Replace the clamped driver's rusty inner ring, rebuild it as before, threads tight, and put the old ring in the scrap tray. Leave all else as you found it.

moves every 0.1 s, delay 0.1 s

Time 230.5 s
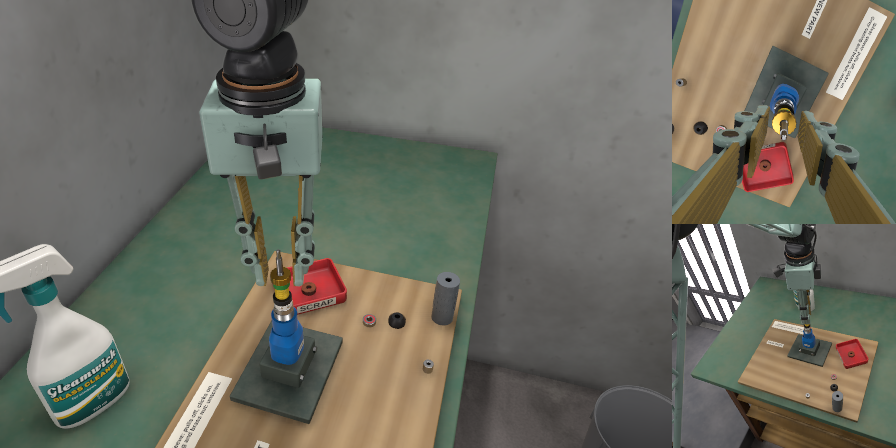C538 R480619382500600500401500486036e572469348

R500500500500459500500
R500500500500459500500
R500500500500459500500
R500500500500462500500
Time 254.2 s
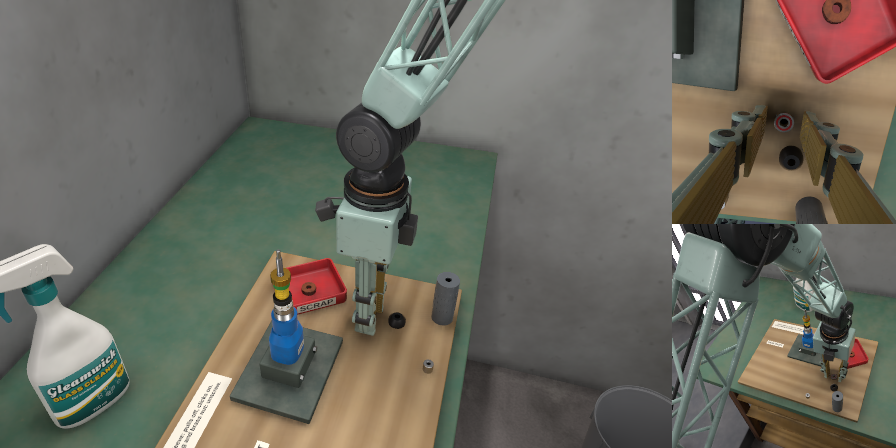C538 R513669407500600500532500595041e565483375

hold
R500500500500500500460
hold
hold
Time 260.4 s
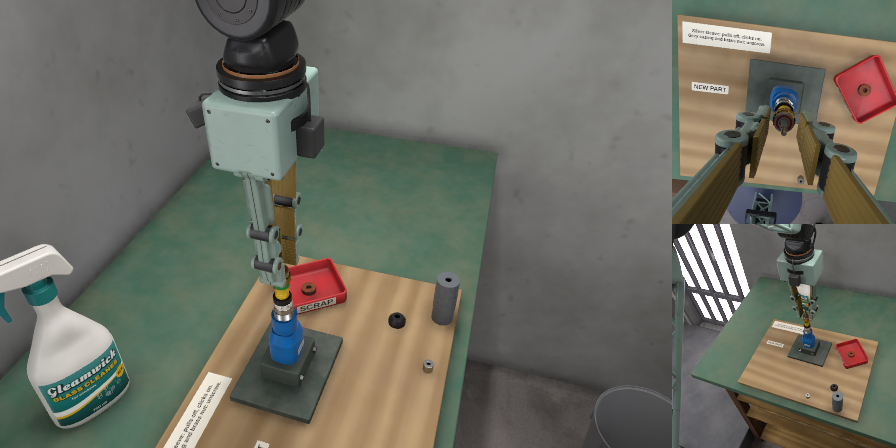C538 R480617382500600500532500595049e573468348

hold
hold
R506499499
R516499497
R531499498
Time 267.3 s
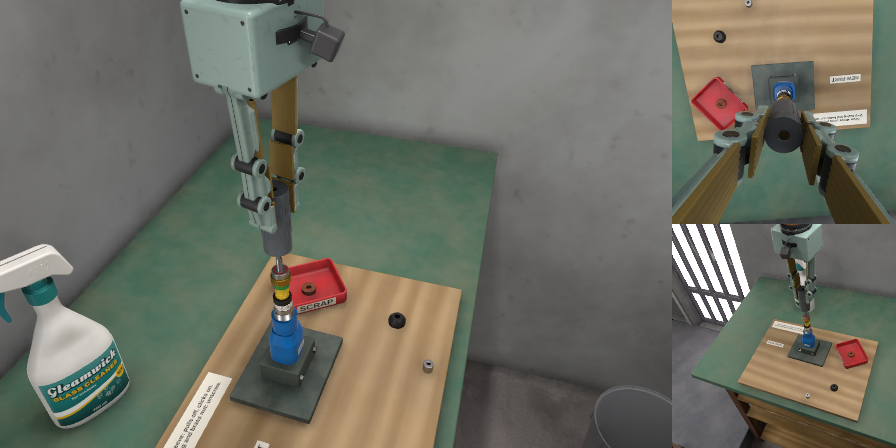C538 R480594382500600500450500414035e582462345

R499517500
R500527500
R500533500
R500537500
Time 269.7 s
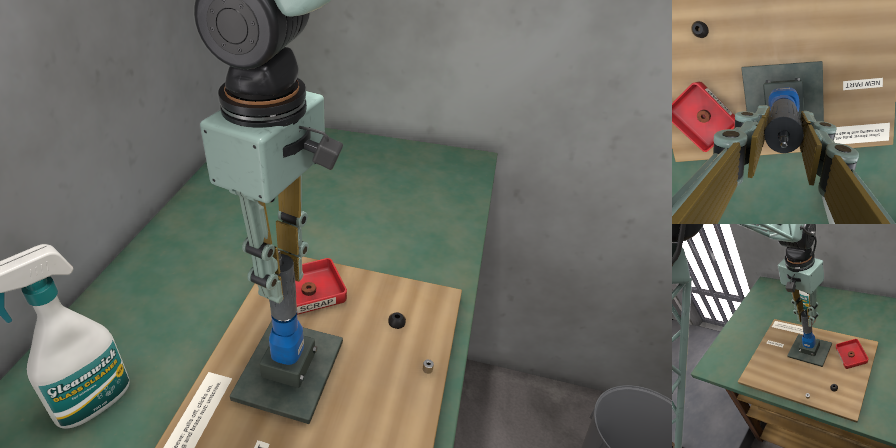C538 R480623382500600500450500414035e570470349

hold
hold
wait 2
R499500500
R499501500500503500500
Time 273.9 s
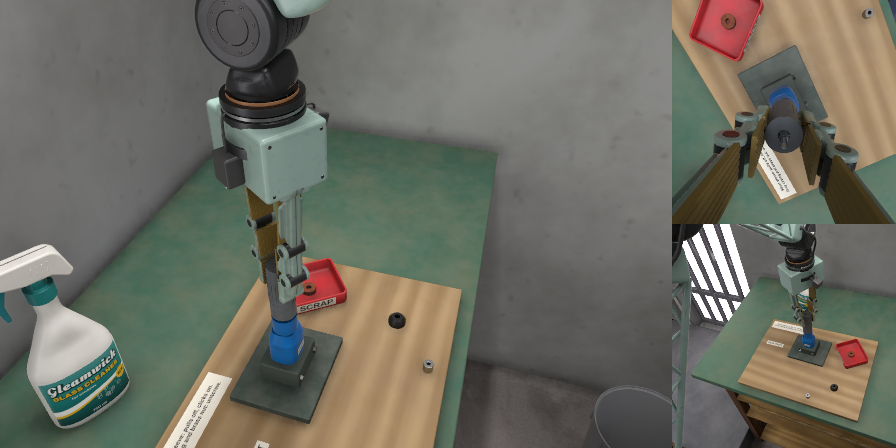C538 R480624382500600500542500409035e570470349

R499501500500542500500
R499501500500542500500
R499501500500539500500
R499501500500525500500
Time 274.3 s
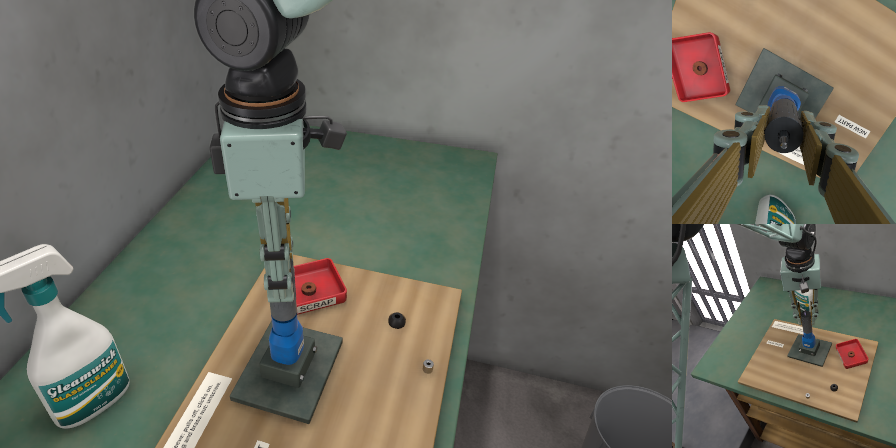C538 R480624382500600500491500400035e570470349

hold
hold
hold
R500500500
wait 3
R499501500500500500510
R499501500500496500500
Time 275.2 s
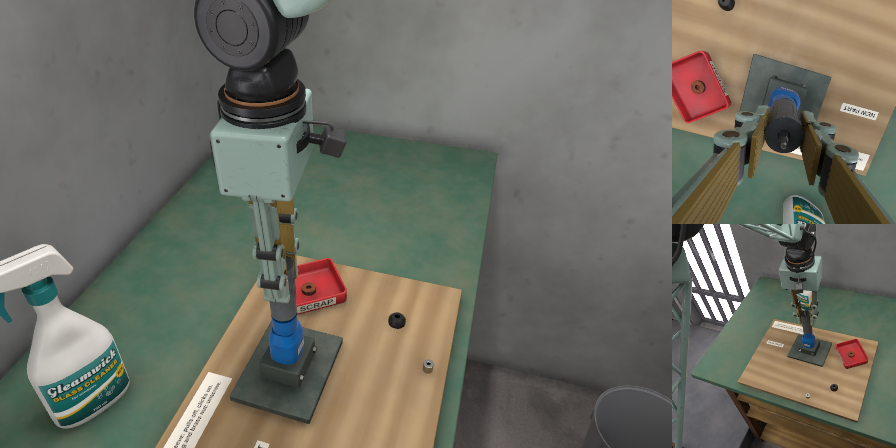C538 R480624382500600500483500401035e570470349

R499501500500482500500
R500501500500467500500
R500500500500460500500
R500500500500459500500
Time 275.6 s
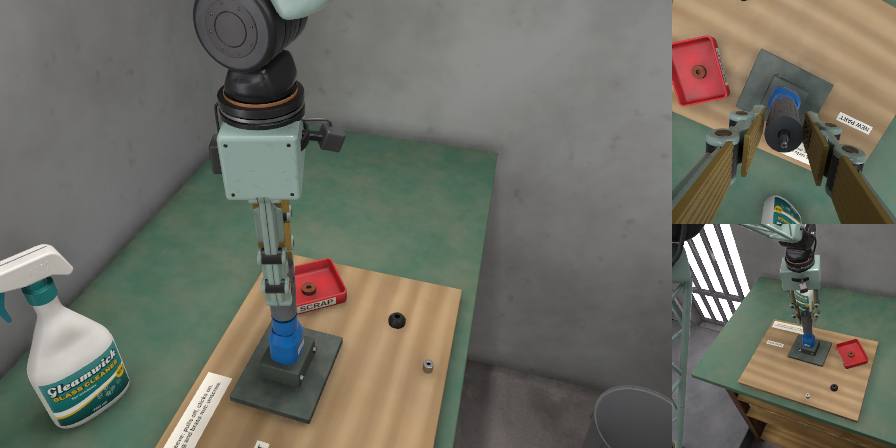C538 R480624382500600500522500403045e570471349

R500499500500459500500
R500500500500459500500
R500500500500459500500
R500500500500459500500
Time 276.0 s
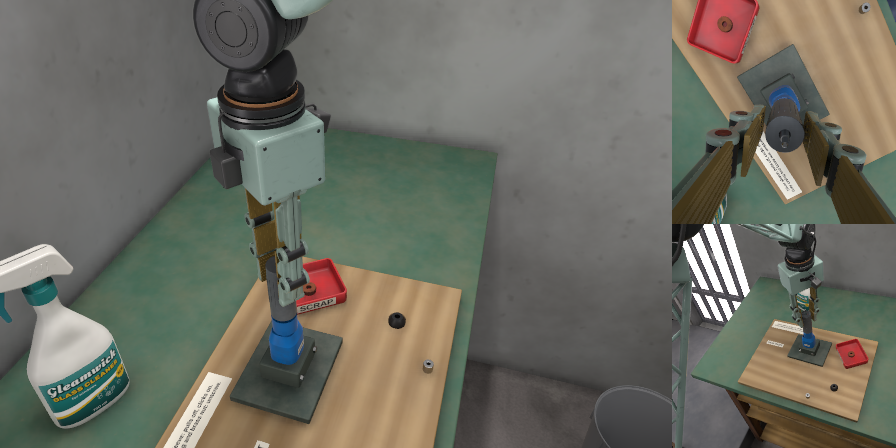C538 R480624382500600500569500427045e570471349

R501499500500459500500
R501500500500459500500
R500500500500459500500
R500500500500459500500
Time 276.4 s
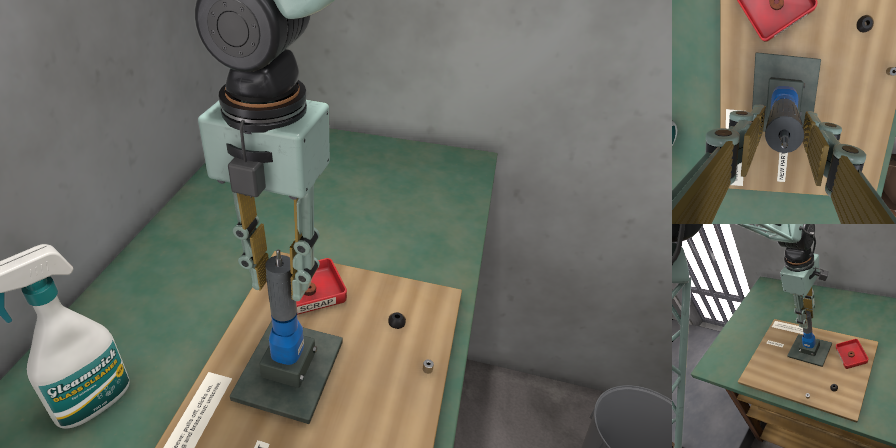C538 R480624382500600500599500487045e570470349

R500500500500459500500
R500500500500459500500
R500500500500459500500
R500500500500459500500
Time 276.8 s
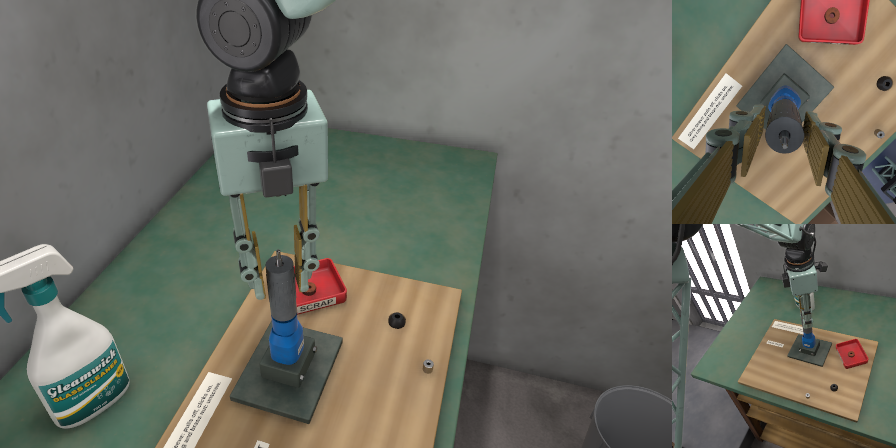C538 R480624382499600500592500539045e570470349

R500500500500459499500
R500500500500459499500
R500500500500459500500
R500500500500459500500
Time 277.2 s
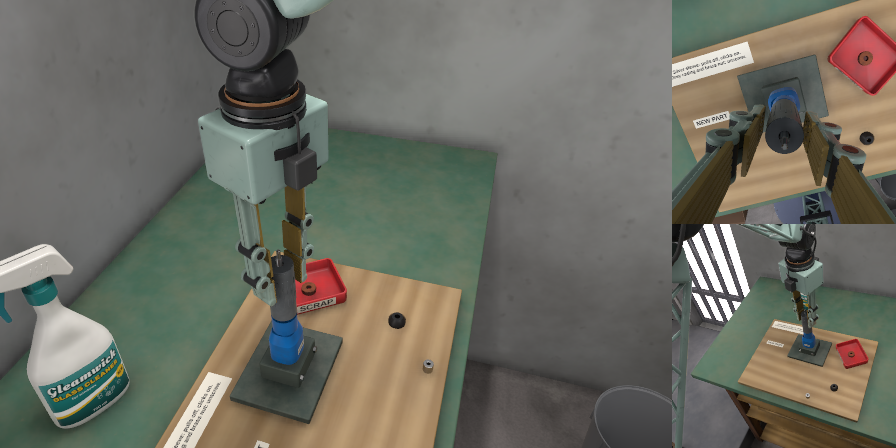C538 R480624382500600500553500585045e570470349

R500500500500459500500
R500500500500459500500
R500500500500459500500
R500500500500459500500
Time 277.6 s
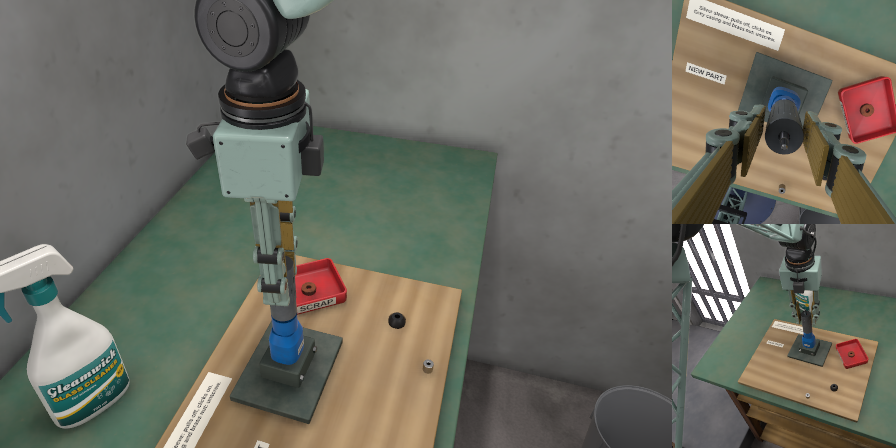C538 R480624382500600500496500600045e570470349

R500500500500459500500
R500500500500459500500
R500500500500459500500
R500500500500458500500
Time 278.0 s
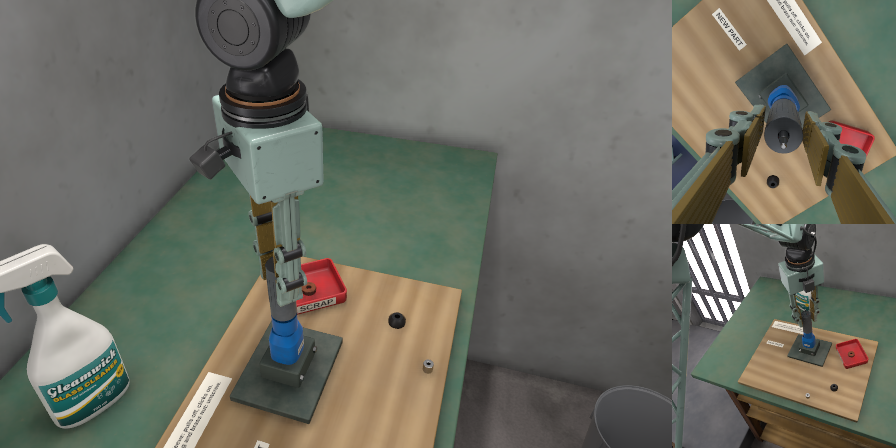C538 R480624382500600500440500580045e570470349

R500499500500459500500
R500500500500459500500
R500500500500459500500
R500500500500459500500
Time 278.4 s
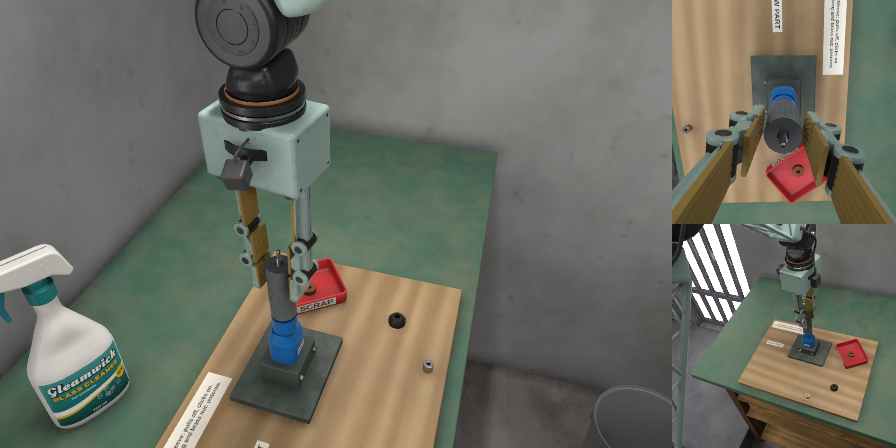C538 R480624382500600500405500531045e570470349

R500500500500459500500
R500500500500459500500
R500500500500459500500
R500499500500459500500
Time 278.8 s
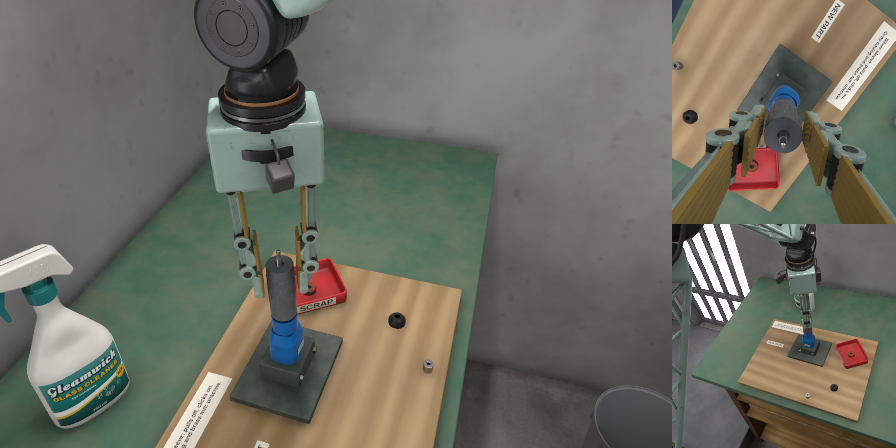C538 R480624382500600500407500464045e570470349

R500500500500459500500
R500500500500459500500
R500500500500462500500
R500500500500476500500
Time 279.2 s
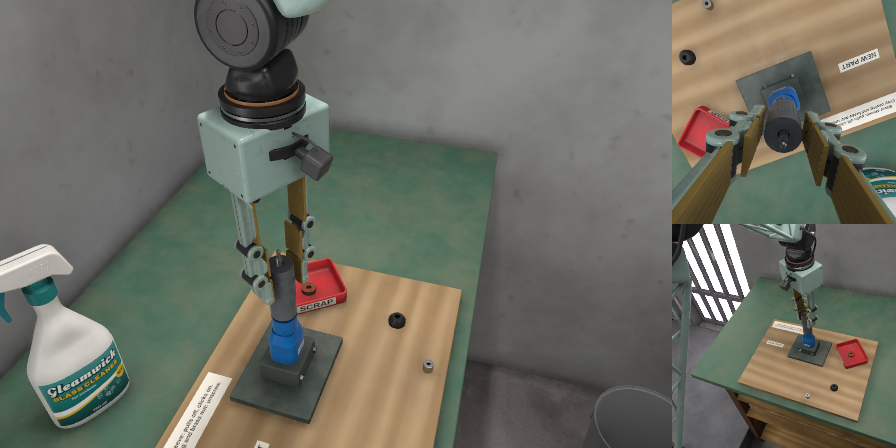C538 R480624382500600500443500418045e570470349

R500500500500491500500
hold
hold
R500500500500501500487
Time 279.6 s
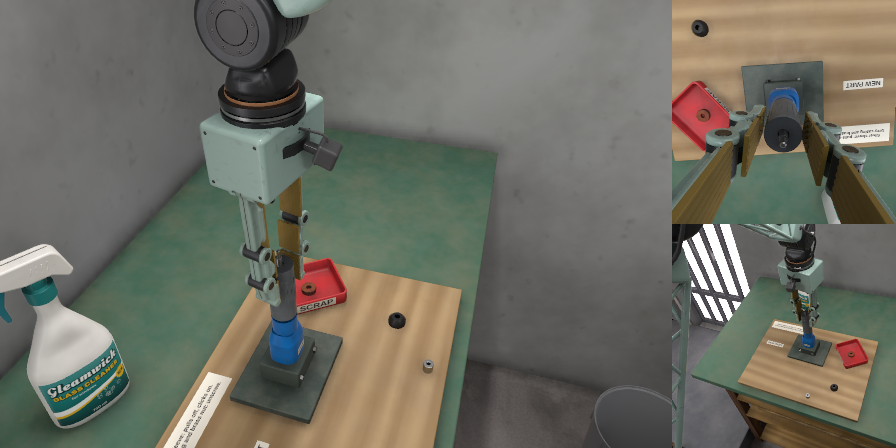C538 R480624382500600500450500413045e570470349

R500500500500504500500
R500500500500518500500
R500500500500533500500
R500500500500540500500
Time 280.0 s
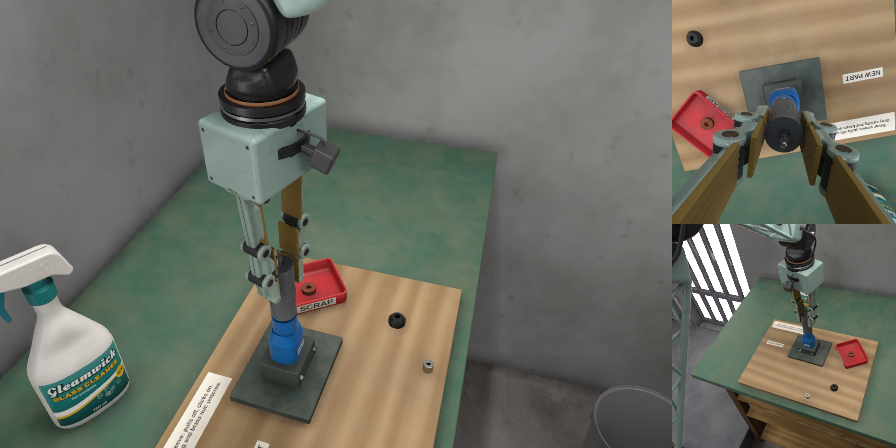C538 R480624382500600500430500429036e570470349

R500500500500541500500
R500500500500541500500
R500500500500542500500
R499500500500541500500
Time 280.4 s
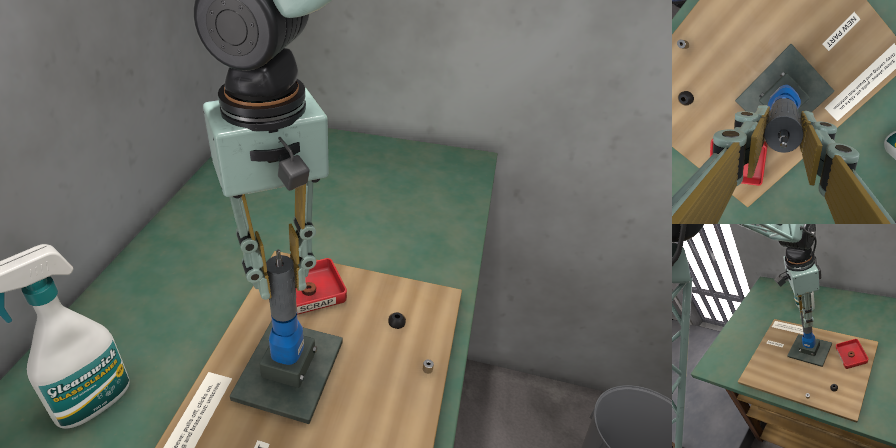C538 R480624382500600500402500481036e570470349

R499500499500541500500
R499500499500541501500
R499500500500541501500
R499500500500541500500
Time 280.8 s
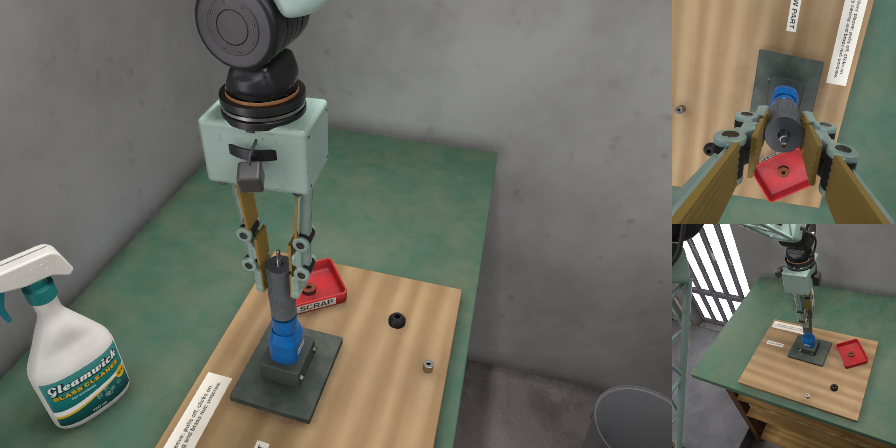C538 R480624382500600500409500541036e570470349

R499500500500541500500
R499500499500541501500
R499500500500541501500
R499500500500541501500
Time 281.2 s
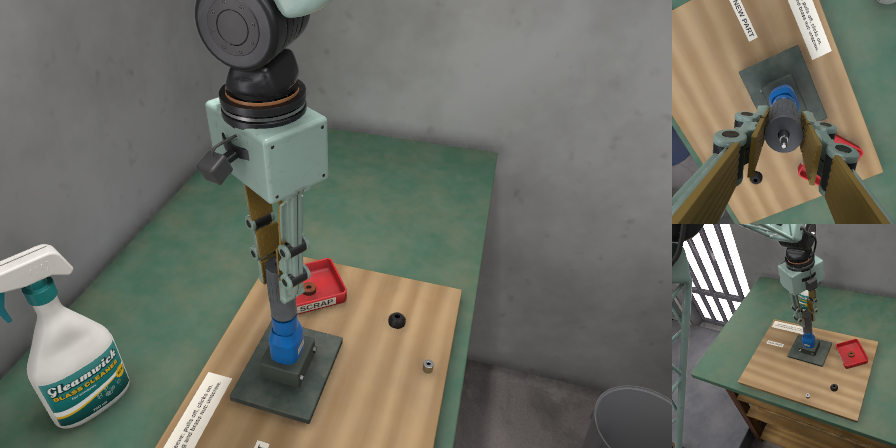C538 R480624382500600500455500589035e570470349

R499500500500542500500
R499500500500541500500
R499500500500541500500
R499500500500541501500
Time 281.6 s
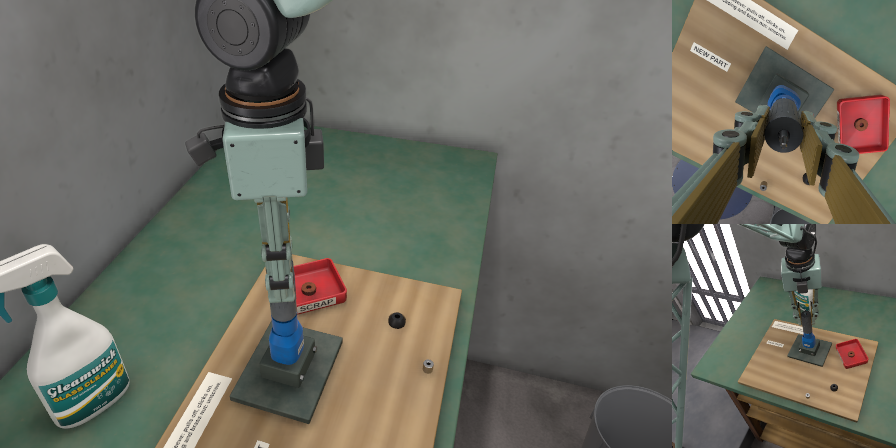C538 R480624382500600500506500600035e570470349

R499500500500541501500
R499500500500541500500
R499500500500541500500
R499500500500541500500
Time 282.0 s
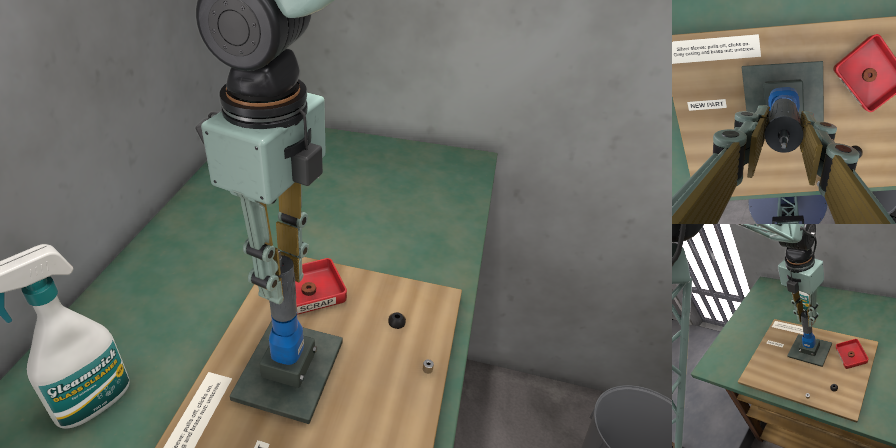C538 R480624382500600500568500573035e570470349

R499500500500541500500
R499500500500541500500
R499500500501541500500
R499500500501541500500
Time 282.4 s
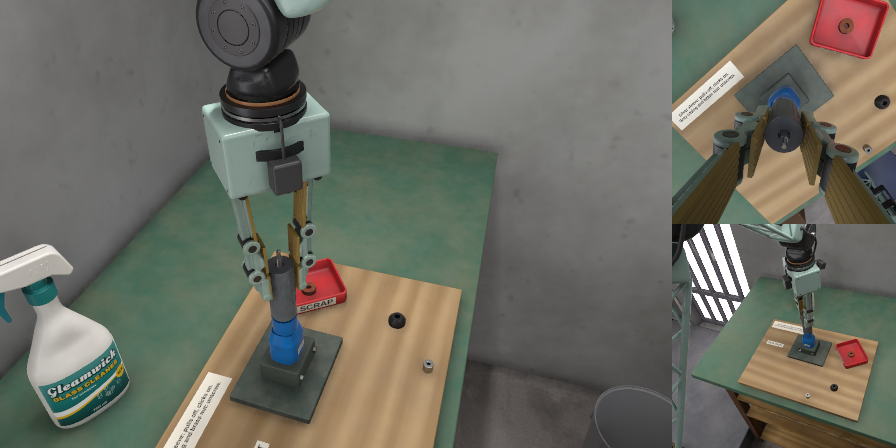C538 R480624382500600500598500522036e570470349

R499500500500541500500
R499500500500541500500
R499500500500541500500
R499500500500542500500
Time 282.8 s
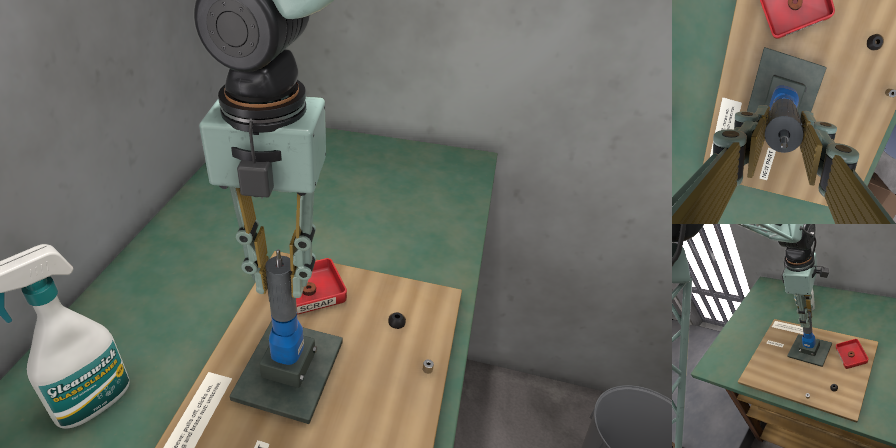C538 R480624382500600500595500469035e570470349

R500500500500541501500
R500500500500541501500
R499500500500541500500
R499500500500541500500
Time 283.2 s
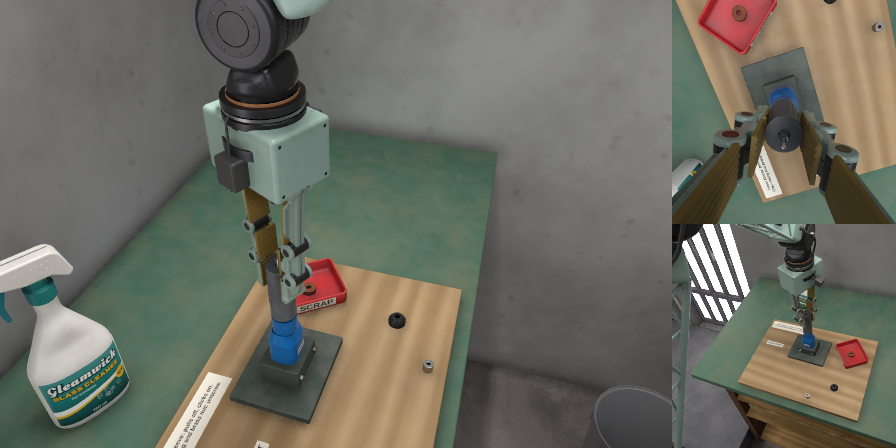C538 R480624382501600500554500416036e570471349

R500500500500541501500
R500500500500541501500
R500500500500541500500
R500500500500539500500
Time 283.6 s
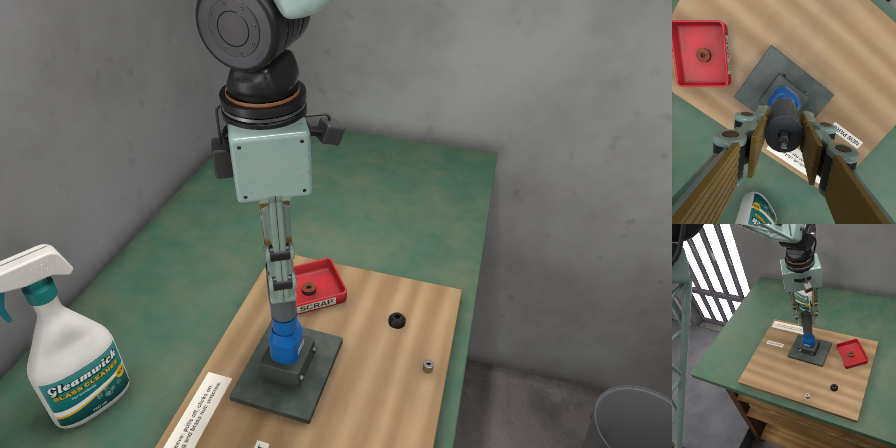C538 R480624382501600500497500400035e570470349

R500500500500524500500
R500500500500509500500
hold
hold
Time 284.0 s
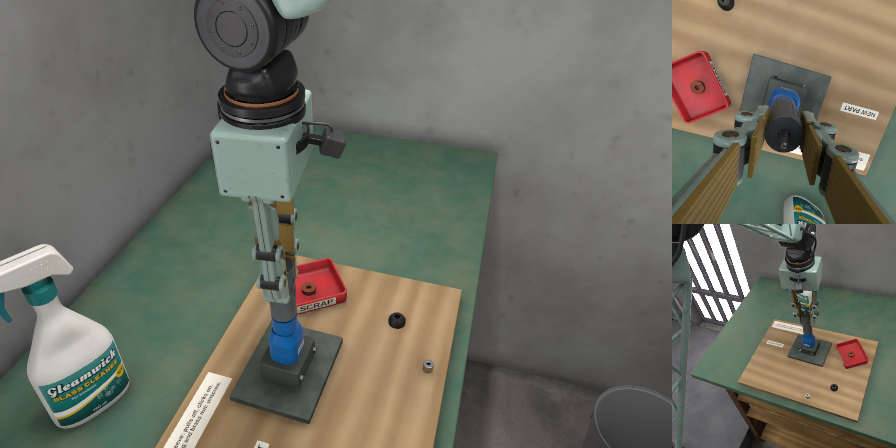C538 R480624382500600500482500402035e570470349

R500500500500499500510
R500500500500496500500
R500500500500482500500
R500500500500467500500
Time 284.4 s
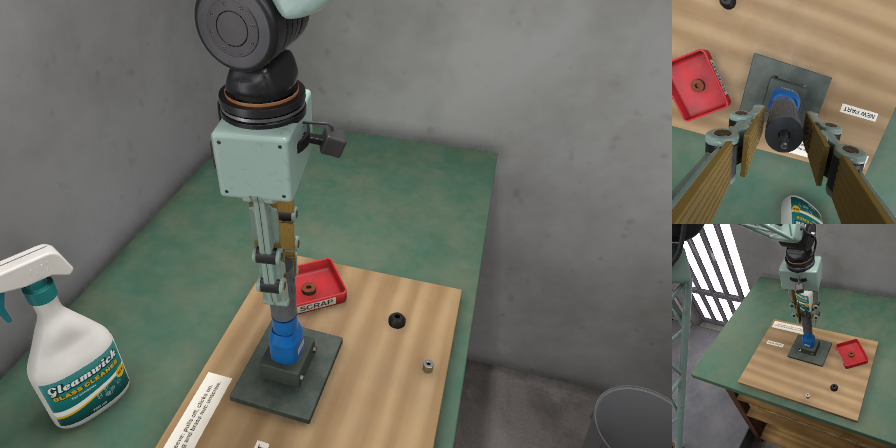C538 R480624382500600500493500400046e570470349

R500500500500460500500
R500500500500459500500
R500500500500459500500
R500500500500459500500
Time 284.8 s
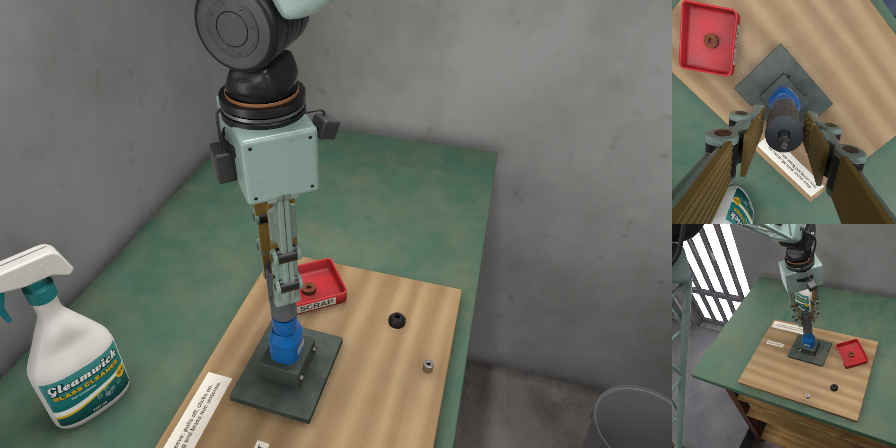C538 R480624382500600500557500418046e570470349

R500500500500459500500
R500500500500459500500
R500500500500459500500
R500500500500459500500
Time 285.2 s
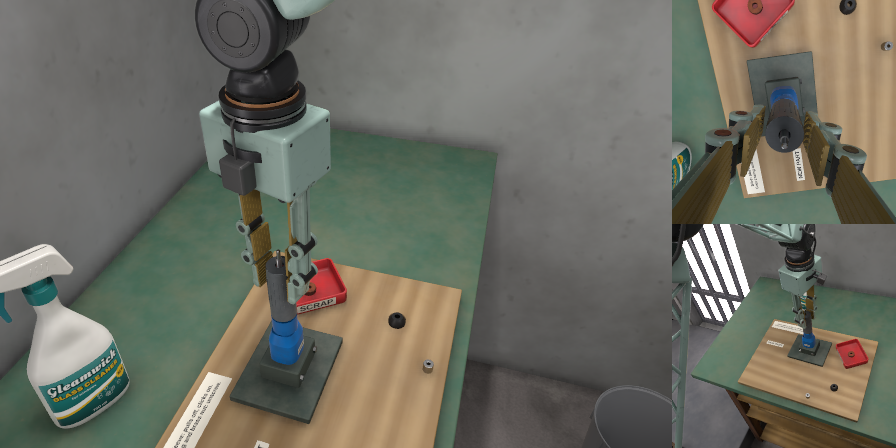C538 R480624382500600500594500465046e570470349

R500500500500459500500
R500500500500459500500
R500500500500459500500
R500500500500459500500
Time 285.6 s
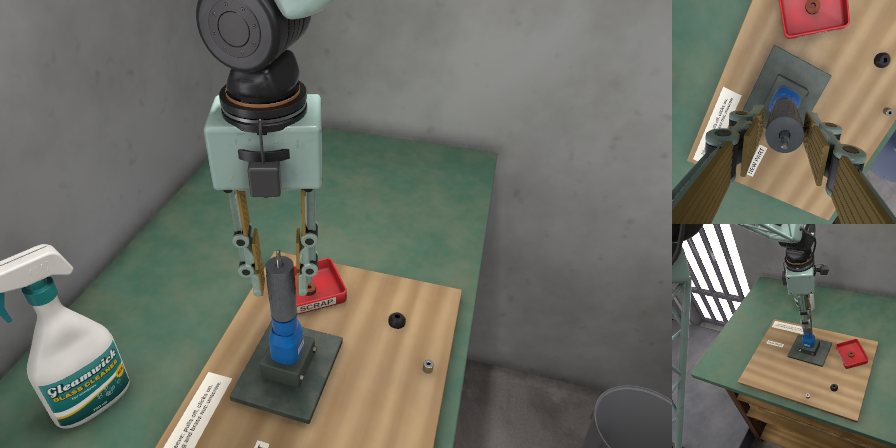C538 R480624382500600500597500525046e570470349

R500500500500459500500
R500500500500459500500
R500500500500459500500
R500500500500459500500
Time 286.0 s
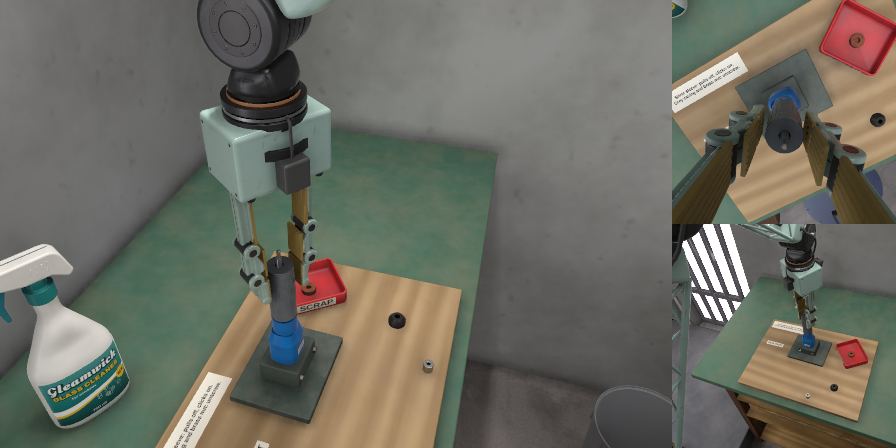C538 R480624382499600500571500570046e570470349

R500500500500459500500
R500500500500459500500
R500500500500459500500
R500500500500459500500
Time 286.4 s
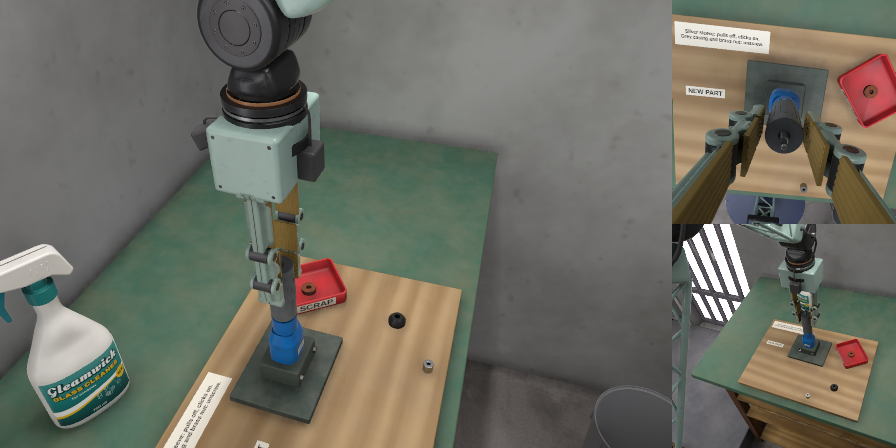C538 R480624382500600500511501599046e570470349

R500500500501459500500
R500500500501459500500
R500500499500459500500
R500500500500459500500
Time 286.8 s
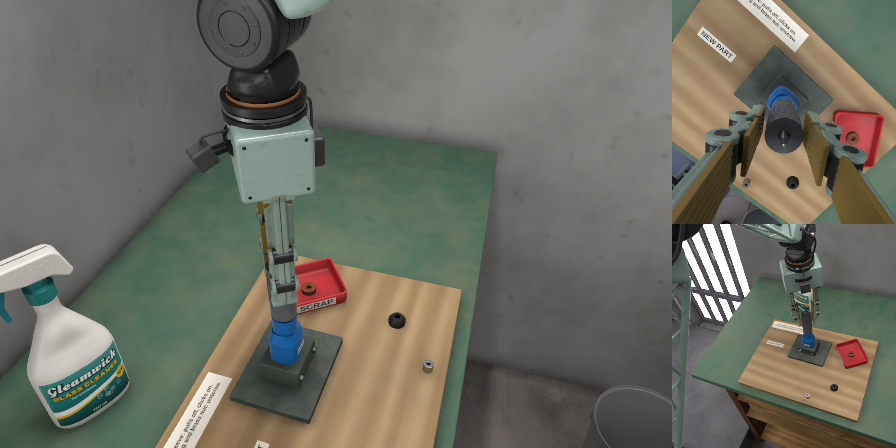C538 R480624382500600500459500591046e570470349

R500500500500459500500
R500500500500459500500
R500500500500459500500
R500500500500459500500
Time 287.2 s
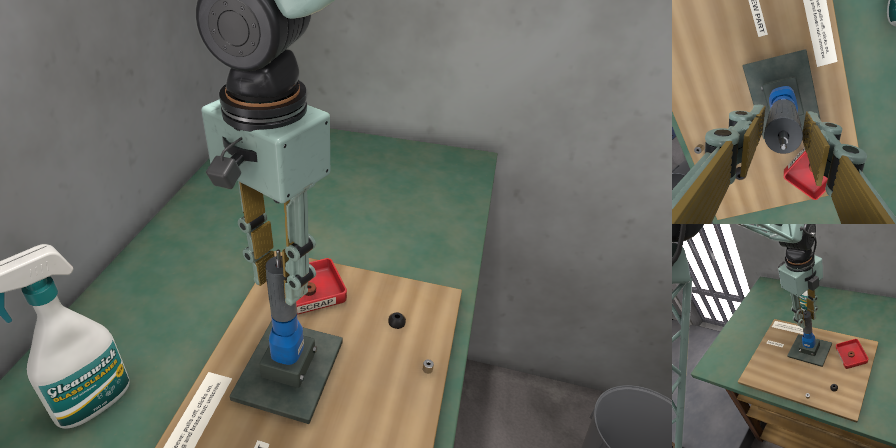C538 R480624382500600500414500552046e570470349

R500500500500459500500
R500501500500459500500
R500500500500459500500
R500500500500459500500
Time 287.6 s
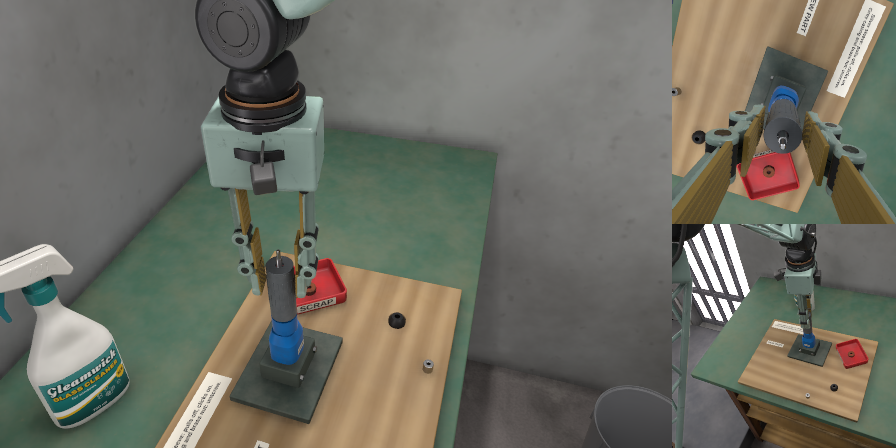C538 R480624382500600500400500493046e570471349

R500500500500459500500
R500500500500459500500
R500500500500459500500
R500500500500459500500
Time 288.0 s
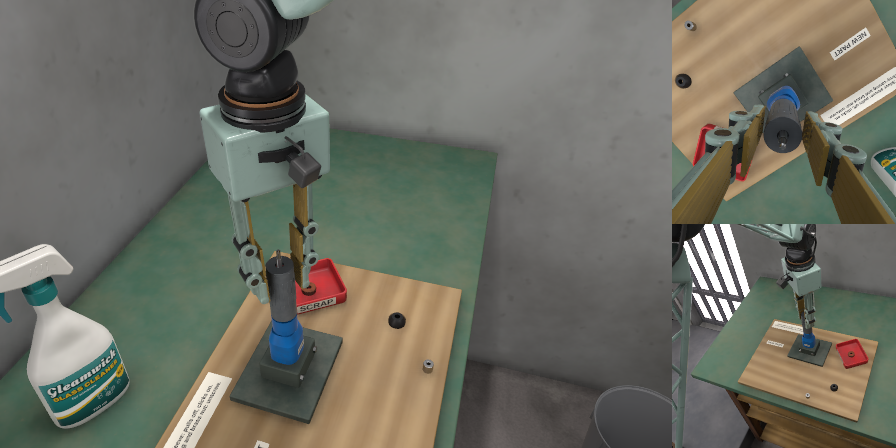C538 R480624382500600500422500438046e570471349

R500500500500462500500
R500500500500476500500
R500500500500491500500
hold
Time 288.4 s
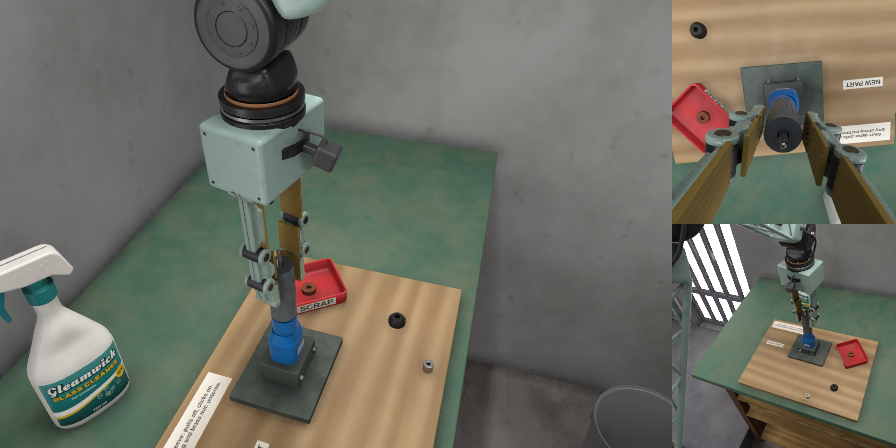C538 R480624382500600500450500413046e570471349

hold
R500500501500501500487
R500500501500504500500
R500500500500518500500
R500500499500533500500
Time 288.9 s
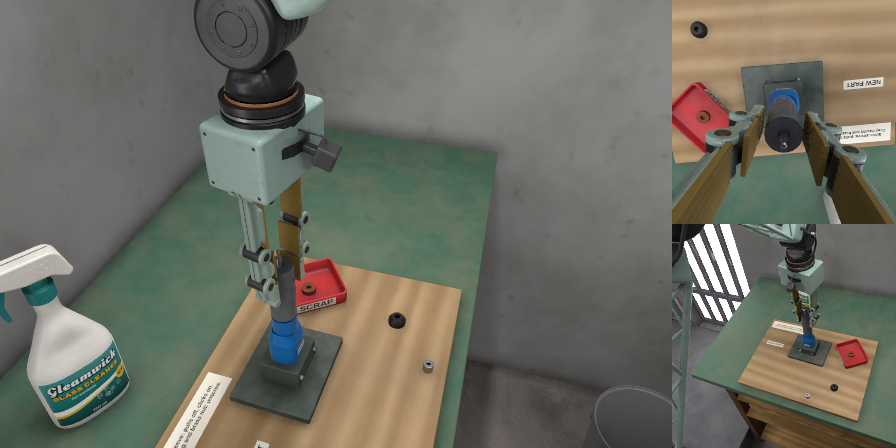C538 R480624382501600500445500416043e570471349

R500500500500540500500
R500500500500541500500
R500500500500541500496
R500500499500541500500
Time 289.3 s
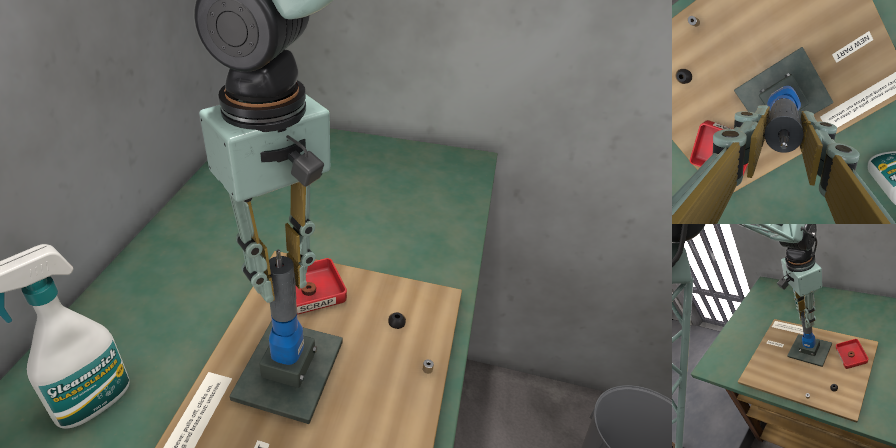C538 R480624382500600500408500460036e570471349

R500500499500541500500
R499500499500541500500
R499500500500541500500
R499500500500541500500
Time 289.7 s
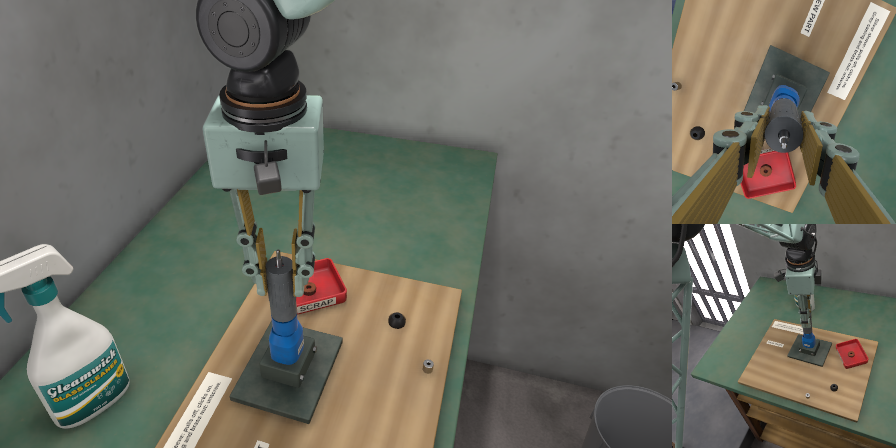C538 R480624382500600500402500519036e570471349

R499500499500541500500
R499500499500541500500
R499500499500541500500
R499500500500542500500
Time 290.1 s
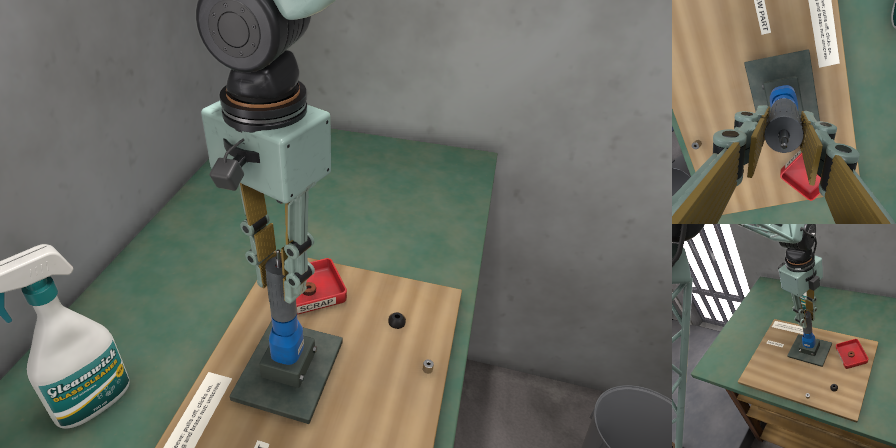C538 R480624382500600500430500572036e570471349

R499500500500541500500
R499500500500541500500
R499500500500541501500
R499500500500541501500
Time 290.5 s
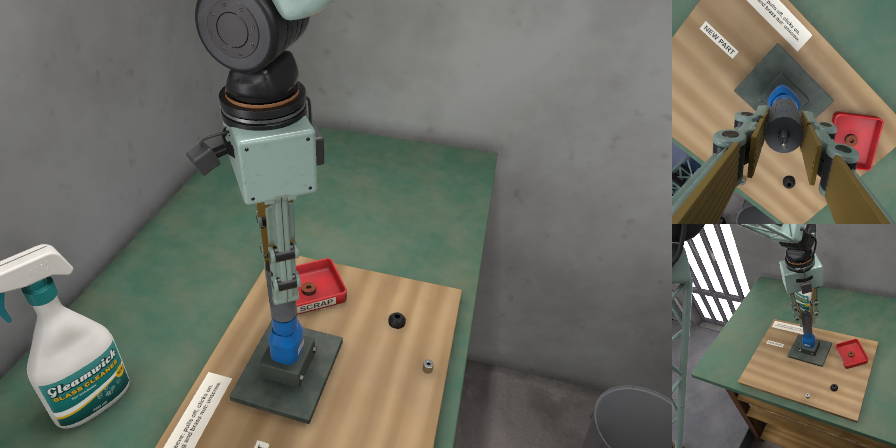C538 R480624382500600500484500599036e570471349

R499500500500541500500
R499500500500541500500
R499500500500541500500
R499500500500541501500
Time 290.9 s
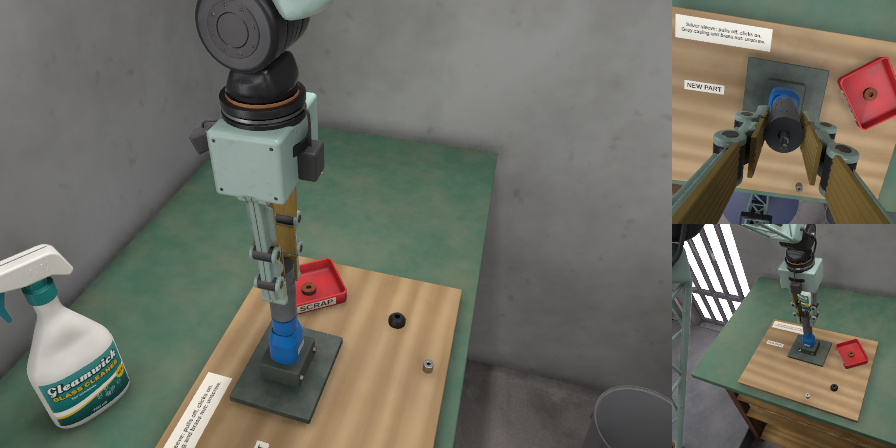C538 R480624382500600500543500590036e570471349

R499500500500542500500
R499500500500541500500
R499500500500541500500
R499500500501541501500
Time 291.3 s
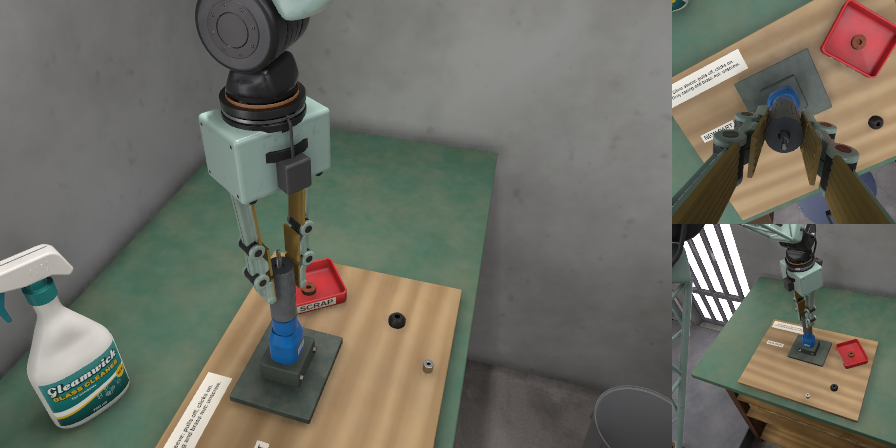C538 R480624382500600500590500543036e570471349

R499500500501541500500
R499500500500541500500
R499500500499541500500
R500500500500541501500
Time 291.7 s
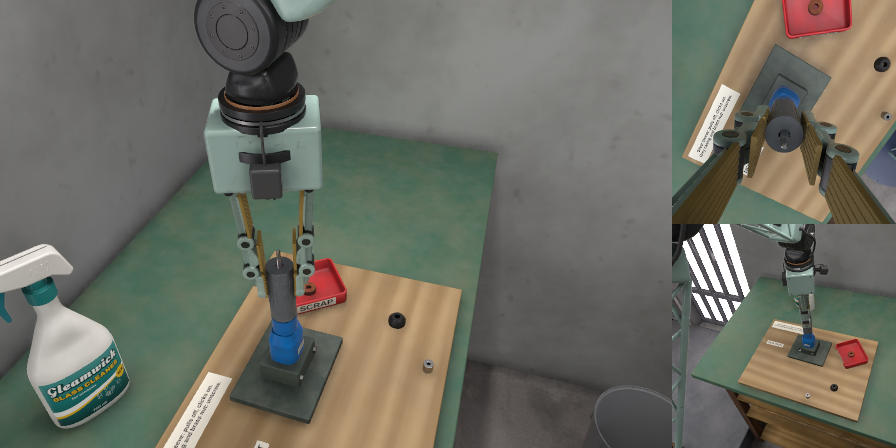C538 R480625382500600500600500491036e570471349

R500500500500542501500
R499500500500541500500
R499500500500541500500
R500500500500541500500
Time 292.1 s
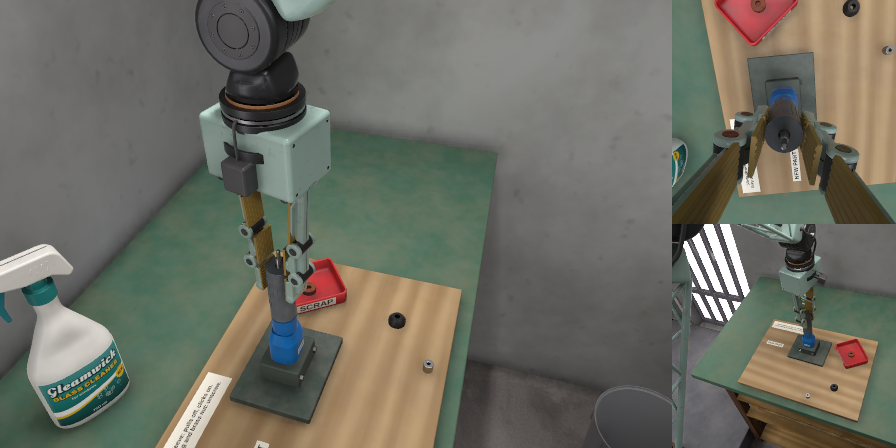C538 R480625382501600500577500436036e569471349

R500500500500541501500
R500500500500541501500
R500500500500541500500
R500500500500541500500
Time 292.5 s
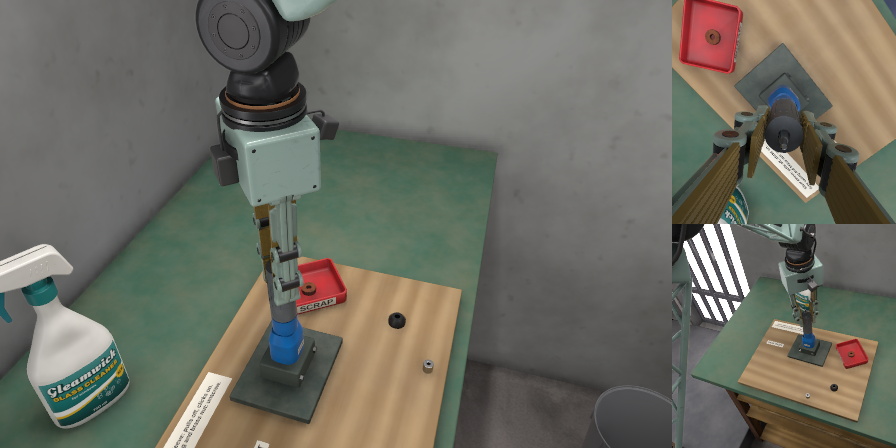C538 R480625382500600500526500404036e570471349

R500500500500538500500
R500500500500524500500
R500500500500509500500
hold
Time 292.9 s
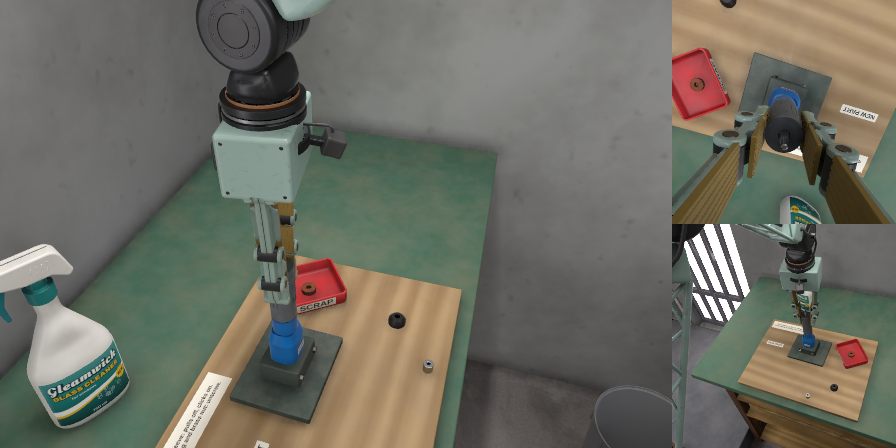C538 R480625382500600500482500402036e570471349

hold
R500500500500499500510
R500500500500496500500
R500500500500483500500
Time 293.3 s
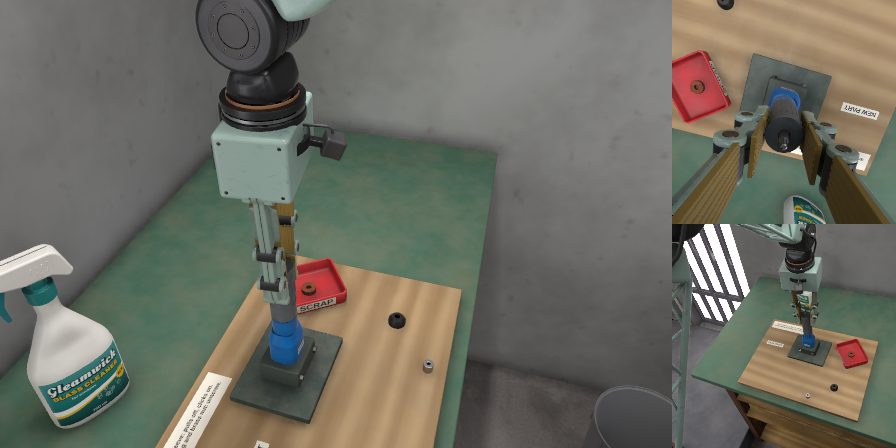C538 R480625382500600500483500401037e570471349

R500500500500468500500
R500500500500460500500
R500500500500459500500
R500500500500459500500
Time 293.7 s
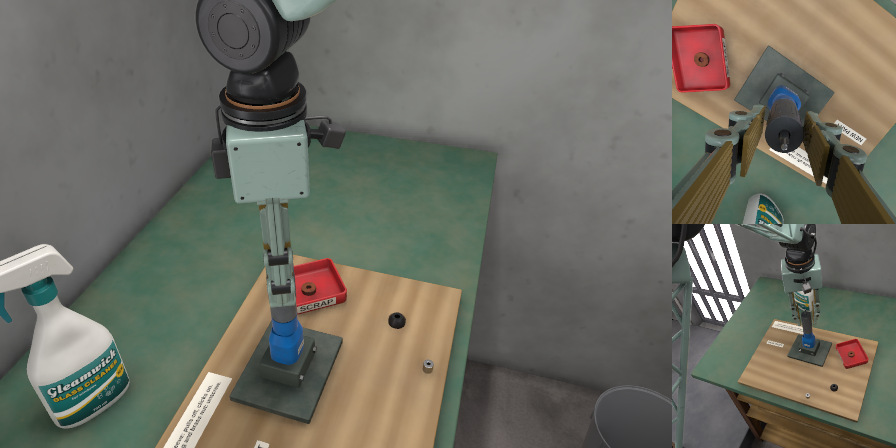C538 R480625382500600500529500404046e570471349

R500500500500459500500
R500500500500459500500
R500500500500459500500
R500500500500459500500
